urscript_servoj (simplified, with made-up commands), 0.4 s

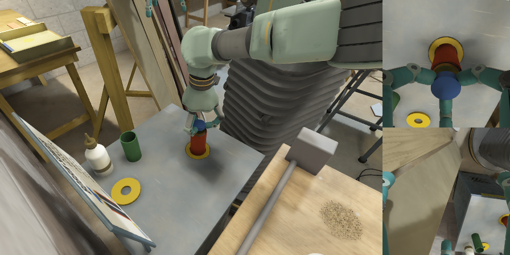R joints -9 135 12 118 -74 83 95, 359 -362 305, 0 0 -100, 0 100 0, 142, tips 0 -82 147, 71 41 147, -71 41 147. L joints 107 23 -118 109 -103 78 -151, 451 88 103, 0 0 -100, -87 50 0, 30, tips 0 23 131, 21 -10 131, -19 -12 131. Torso joints 261. Base. Camera 677 446 523, -35 -62 -71, -88 48 1
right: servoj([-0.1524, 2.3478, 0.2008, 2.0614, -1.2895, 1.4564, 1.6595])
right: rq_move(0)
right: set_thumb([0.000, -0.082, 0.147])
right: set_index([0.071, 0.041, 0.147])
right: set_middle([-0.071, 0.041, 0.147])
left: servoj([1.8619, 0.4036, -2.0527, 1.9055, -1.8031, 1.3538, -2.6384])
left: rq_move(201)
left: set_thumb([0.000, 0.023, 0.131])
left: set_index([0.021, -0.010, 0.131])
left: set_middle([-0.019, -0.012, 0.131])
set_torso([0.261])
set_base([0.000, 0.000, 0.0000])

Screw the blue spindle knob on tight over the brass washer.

left: servoj([1.8616, 0.4028, -2.0524, 1.9063, -1.8040, 1.3537, -2.6383])
left: rq_move(191)
left: set_thumb([0.000, 0.027, 0.131])
left: set_index([0.023, -0.012, 0.131])
left: set_middle([-0.023, -0.013, 0.131])
set_base([0.000, 0.000, -0.0002])
